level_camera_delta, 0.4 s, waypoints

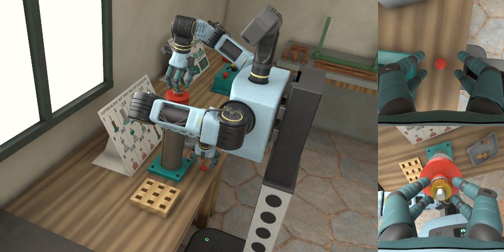R 23 558 1166, 0 100 0, 60 0 80, 35, tips 19 -25 131, 19 26 131, -19 26 131, -19 -26 131. L 167 901 1171, 12 91 40, 96 0 -28, 52, tips 19 35 131, 19 -34 131, -19 -34 131, -19 33 131. Base. Camera 954, 6 53 85, 99 -11 0

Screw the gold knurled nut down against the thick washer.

R500500500500528500468t500511500i500489500m500487500r500512500 L500500500500500500499t500500500i500500500m500500500r500500500 B500500500
